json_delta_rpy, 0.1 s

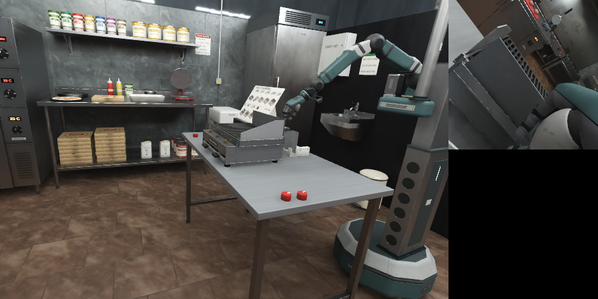R 334 654 1002, 25 6 -97, 12 99 10, 5, tips 15 32 124, 15 61 126, 7 43 74. Base. Camera -773 1573 1205, 87 -41 -29, -41 -91 6

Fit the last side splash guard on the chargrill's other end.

{"arm": {"position": {"x": 6.7, "y": -7.1, "z": -10.7}, "rotation": {"roll": 0.1, "pitch": -0.7, "yaw": -0.1}}}
